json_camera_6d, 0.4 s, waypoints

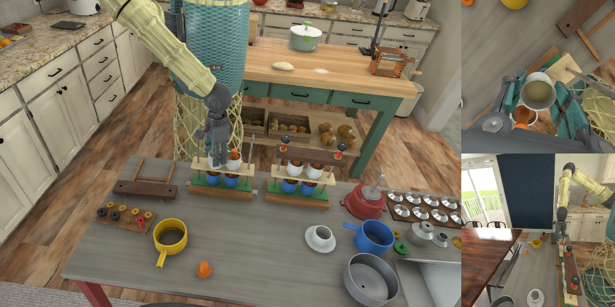R -51 7 953, -6 75 66, -43 -61 66, 53. Camera 1674, 7 -75 -66
{"arm": {"position": [-0.051, 0.007, 0.953], "rotation": [-0.902, 0.243, -0.358, -0.429, -0.613, 0.663], "gripper": 0.053}}

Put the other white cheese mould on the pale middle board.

{"arm": {"position": [-0.059, -0.007, 0.976], "rotation": [-0.907, 0.232, -0.352, -0.417, -0.620, 0.664], "gripper": 0.050}}
